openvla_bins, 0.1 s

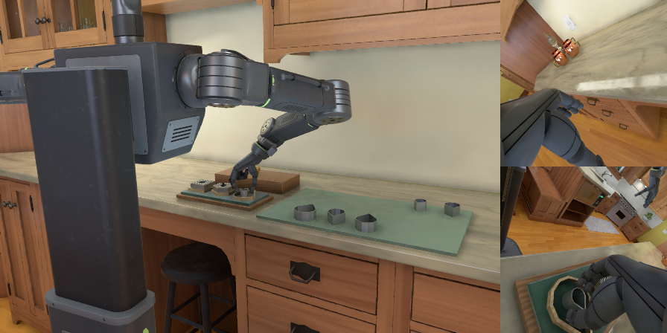R -17 69 1290, 3 97 22, -100 1 6, 34, tips 13 16 104, 20 63 105, 5 62 105, -8 34 55, -18 33 48. L -641 -78 1352, 4 97 22, 33 20 -92, 81, tips 13 10 103, 18 -89 104, 3 -90 105, -11 -90 102, -24 -88 86. Base. Camera 403, -3 -97 -22

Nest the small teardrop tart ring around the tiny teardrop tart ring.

138 125 125 129 147 132 138 128 126 128 128 130 128 128 131 128 128 128 128 128 128 128 128 128 128 128 128 128 255 128 128 128 128 128 128 128 128 128 128 128 128 128 128 128 128 128 128
